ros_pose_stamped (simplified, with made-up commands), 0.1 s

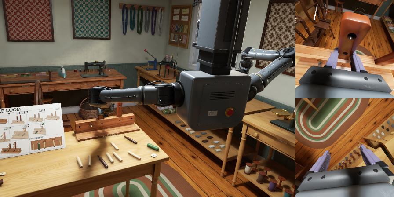R 383 -508 382, 14 5 -99, 91 -41 10, 94. L 674 453 142, 81 12 -58, 14 -99 0, 39. Base. Camera -929 682 836, 89 -33 -33, -33 -94 6
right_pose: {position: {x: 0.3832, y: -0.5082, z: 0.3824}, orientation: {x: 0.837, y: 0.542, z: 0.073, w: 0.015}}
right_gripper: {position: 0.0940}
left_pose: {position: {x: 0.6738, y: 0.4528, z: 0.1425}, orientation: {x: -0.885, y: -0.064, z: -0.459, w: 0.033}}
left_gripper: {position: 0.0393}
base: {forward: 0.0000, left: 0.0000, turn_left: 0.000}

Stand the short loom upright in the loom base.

right_pose: {position: {x: 0.3832, y: -0.5080, z: 0.3820}, orientation: {x: 0.837, y: 0.542, z: 0.074, w: 0.015}}
left_pose: {position: {x: 0.6737, y: 0.4526, z: 0.1402}, orientation: {x: -0.885, y: -0.064, z: -0.460, w: 0.034}}
left_gripper: {position: 0.0000}
base: {forward: 0.0001, left: 0.0000, turn_left: 0.000}
